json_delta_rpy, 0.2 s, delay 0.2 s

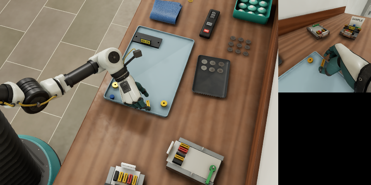R 566 -472 50, 44 -37 -82, -64 -77 0, 28, tips 15 17 124, 15 77 126, 6 43 74, -10 40 66, -22 40 59. Base. Camera 41 -933 1192, 39 38 -84, 69 -72 0

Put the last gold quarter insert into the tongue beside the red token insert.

{"arm": {"position": {"x": -0.1, "y": -0.4, "z": -7.3}, "grip": 0.19, "thumb": {"thumb_x": 0.1, "thumb_y": 3.6, "thumb_z": -0.3}, "index": {"index_x": 0.1, "index_y": -2.4, "index_z": 0.0}}}
